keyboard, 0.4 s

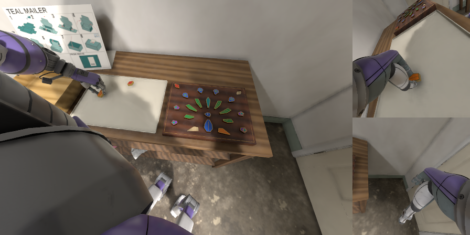R 477 173 -32, 0 100 0, 73 -1 68, 96, tips 15 -12 123, 21 106 124, 4 106 125, -13 107 122. L -409 493 417, -1 100 0, -99 -1 -12, 7, tips 15 -31 124, 15 -62 125, 7 -43 73, -10 -40 64. Base. Head 37 62. Camera 514, 0 88 47, 100 0 0

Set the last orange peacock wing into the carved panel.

L> r3 x7 index 0 2 0 middle 0 0 -3 ring 0 0 -3
